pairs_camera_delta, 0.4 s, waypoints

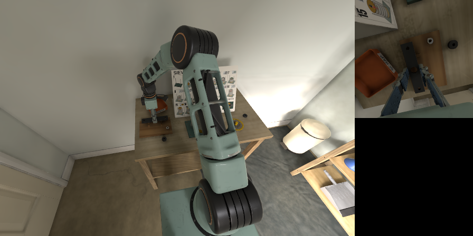R -143 -3 840, 0 65 76, 18 75 -64, 33. Base. Head -10 50. Camera 692, 0 -64 -77

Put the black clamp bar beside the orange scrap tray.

position x=+1 y=+8 z=+10 rotation rx=+0.2 ry=-0.1 rz=+0.1 grip=-9 | base forward=+0 left=+0 turn_left=+0.0
